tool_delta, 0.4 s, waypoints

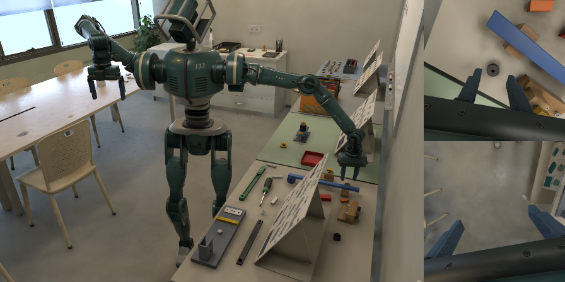R -422 440 1251, 0 100 0, 98 0 -18, 110. L 593 874 1276, 0 100 1, -100 0 7, 43. Base. Camera 925, -2 46 89, 100 3 0

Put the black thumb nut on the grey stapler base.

R500500500 L496498537500500500500 B500500500
